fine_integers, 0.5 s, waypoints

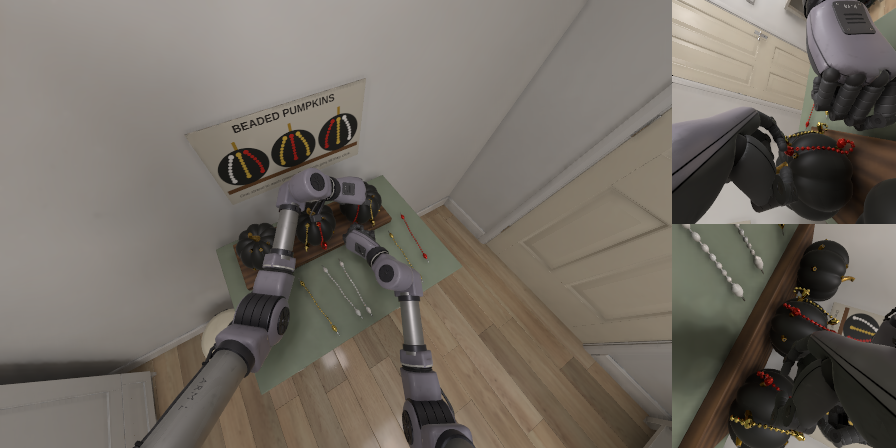R 587 -81 929, 89 -19 -41, 17 98 -7, 10, tips 15 29 108, 22 65 110, 5 43 74, -11 40 66, -27 38 59. L 663 -56 997, 52 -11 -85, 9 99 -7, 11, tips 16 -28 108, 23 -65 110, 5 -43 74, -11 -40 66, -27 -37 60. Base. Head 0 60. Camera 227 0 1592, 50 0 -87, 0 -100 0
58738,-8145,92900,1288,19901,-1846,1049,1549,2850,10840,2247,6453,10978,500,4346,7403,-1129,3992,6580,-2714,3802,5907,66336,-5647,99716,872,25875,-1263,1096,1578,-2827,10800,2251,-6498,11000,500,-4349,7398,-1130,-3999,6587,-2699,-3736,5974,0,0,0,16,10461

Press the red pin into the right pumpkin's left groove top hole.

58754,-8154,92862,1287,19898,-1850,1073,1541,2863,10840,2283,6466,11009,500,4319,7354,-1149,4008,6574,-2743,3796,5916,66667,-5753,99340,880,25881,-1267,1102,1575,-2835,10799,2249,-6504,10996,500,-4317,7376,-1155,-3988,6612,-2722,-3730,5983,-6,0,0,11,10463
